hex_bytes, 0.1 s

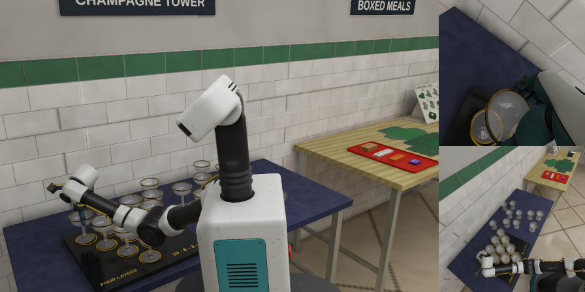R -511 703 1221, -1 100 0, -49 0 87, 86, tips 16 -3 125, 21 98 126, 4 98 126, -13 94 122, -27 92 108. Base. Camera 825, 0 33 94, 100 0 0

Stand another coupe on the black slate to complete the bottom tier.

8008008008008008000008017F47FA800800800800800800800800800800800800800800800
